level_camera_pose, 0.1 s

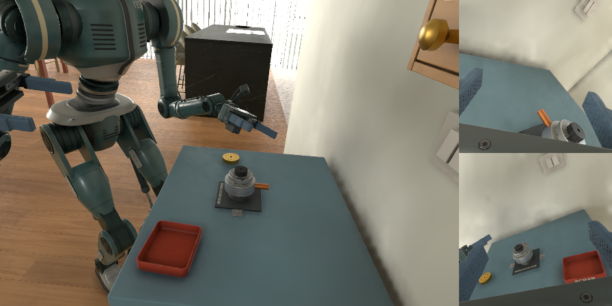R -288 161 448, 100 7 0, -2 19 -98, 110. L 105 302 722, 65 8 -75, -67 -41 -62, 110. Base. Camera 431, 3 46 89, 100 -6 0
R428540362600507500498519402110 L526575431565508425433459438110 B500500500

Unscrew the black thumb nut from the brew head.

L526575430 B513468529
